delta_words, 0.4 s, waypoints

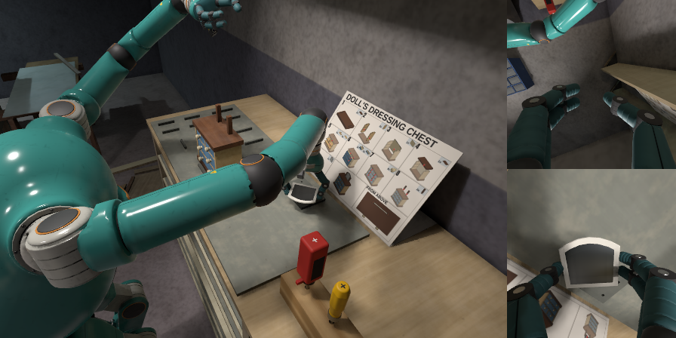R 146 617 711, -1 100 0, -94 -1 33, 77, tips 0 -49 145, 12 45 147, -12 46 147. L -61 157 839, 60 0 -80, 75 -33 57, 34, tips 0 26 146, 12 -25 147, -12 -25 147. Base. Camera 689, 0 60 80, 100 0 0

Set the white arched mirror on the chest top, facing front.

R left 70 up 36 near 29 tipaway 4 cw 23 tipleft 3 close 15t500512499i500491500m500491499 L right 2 down 30 near 3 tipaway 10 ccw 1 tipright 6 close 6t500498501i500501500m500502501 B500500500
